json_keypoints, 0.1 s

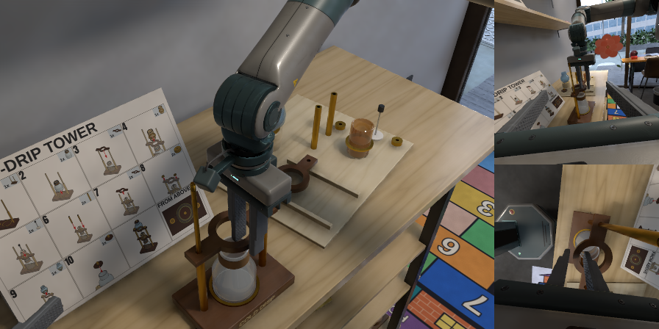R 508 69 986, -1 0 -100, 99 -14 -1, 30. L 484 358 1112, 19 -98 -10, -98 -19 0, 128. Camera 189 480 1611, 46 -59 -67, -78 -62 1
{"right": {"points": [509.0, 69.1, 1106.2, 483.4, 72.6, 986.4, 532.9, 65.4, 986.1]}, "left": {"points": [461.4, 475.2, 1124.5, 411.3, 344.1, 1111.8, 556.6, 372.0, 1112.3]}}

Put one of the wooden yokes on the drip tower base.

{"right": {"points": [508.8, 69.5, 1105.5, 483.2, 72.7, 985.7, 532.2, 65.6, 985.3]}, "left": {"points": [461.7, 475.2, 1124.5, 411.6, 344.1, 1111.7, 556.9, 372.0, 1112.2]}}
